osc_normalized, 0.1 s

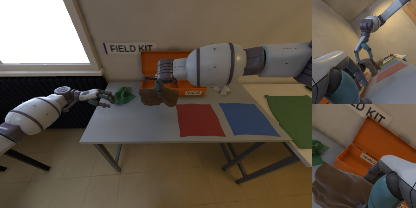R 747 -22 1004, 7 0 -100, 100 1 7, 41, tips 21 29 153, 30 91 155, 6 91 155. L 713 302 935, 10 -69 -72, -10 71 -70, 30, tips 21 -33 153, 30 -83 154, 6 -83 154. Base. Head 0 45. Camera 195 0 1449, 71 0 -71, 0 -100 0

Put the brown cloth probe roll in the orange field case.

[0.049, -0.009, 0.010, 0.000, 0.000, 0.000, 0.56, 0.000, 0.000, 0.000, 0.000, 0.000, 0.000, 0.000, 0.000, 0.000, 0.000, 0.000, 0.000, 0.000, 0.000, 0.000, 0.50, 0.000, 0.000, 0.000, 0.000, 0.000, 0.000, 0.000, 0.000, 0.000, 0.000, 0.000, 0.000, 0.000, 0.000]
